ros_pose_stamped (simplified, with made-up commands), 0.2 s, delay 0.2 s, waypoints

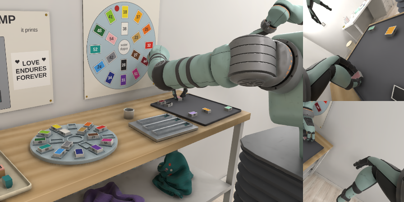R 506 -269 1009, 0 0 -100, 100 0 0, 81, tips 13 -10 103, 18 89 104, 3 90 105. L 615 16 819, 0 -4 -100, 13 99 -4, 14, tips 12 -26 104, 18 -52 105, 3 -53 105. Base. Camera -345 805 1199, 79 -53 -31, -55 -84 5
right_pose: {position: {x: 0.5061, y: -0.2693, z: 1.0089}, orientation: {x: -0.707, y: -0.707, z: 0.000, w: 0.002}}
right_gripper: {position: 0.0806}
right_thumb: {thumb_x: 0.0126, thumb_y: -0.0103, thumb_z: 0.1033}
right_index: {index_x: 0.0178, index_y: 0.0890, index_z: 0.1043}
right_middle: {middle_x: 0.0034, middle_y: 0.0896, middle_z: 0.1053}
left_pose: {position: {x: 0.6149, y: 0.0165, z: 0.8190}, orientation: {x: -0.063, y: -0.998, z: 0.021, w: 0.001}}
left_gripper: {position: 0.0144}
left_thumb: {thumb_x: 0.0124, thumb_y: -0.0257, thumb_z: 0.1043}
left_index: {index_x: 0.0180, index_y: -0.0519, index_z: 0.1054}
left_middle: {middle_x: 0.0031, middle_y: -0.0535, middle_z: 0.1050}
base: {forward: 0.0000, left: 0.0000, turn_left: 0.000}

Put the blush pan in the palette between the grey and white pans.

right_pose: {position: {x: 0.5060, y: -0.2692, z: 1.0090}, orientation: {x: -0.707, y: -0.707, z: 0.000, w: 0.001}}
left_pose: {position: {x: 0.6149, y: 0.0167, z: 0.8262}, orientation: {x: -0.063, y: -0.998, z: 0.021, w: 0.001}}
left_gripper: {position: 0.0000}
left_thumb: {thumb_x: 0.0138, thumb_y: -0.0425, thumb_z: 0.0991}
left_index: {index_x: 0.0175, index_y: -0.0408, index_z: 0.1020}
left_middle: {middle_x: 0.0041, middle_y: -0.0485, middle_z: 0.1030}
base: {forward: 0.0003, left: -0.0001, turn_left: -0.001}
